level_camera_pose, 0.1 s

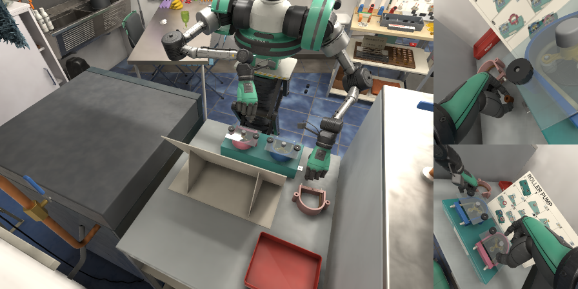R 120 643 761, -1 100 0, 9 0 -100, 29, tips 15 16 125, 15 77 126, 6 44 74, -10 40 66, -21 39 59. L 353 817 579, 0 100 -1, 45 1 89, 6, tips 15 -31 125, 15 -60 126, 7 -43 74, -10 -41 66, -21 -39 60. Base. Camera 834, -2 73 68, 100 2 0
R530661440499600500509500400029t500500500i500500500m500500500r500500500l500500500 L588704395500600499545501589006t500500500i500500500m500500500r500500500l500500500 B500500500

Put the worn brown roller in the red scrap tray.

R530661440499600501509501400029 L588704395500600499545501589000t501496498i501506498m500500498r500500498l500500498
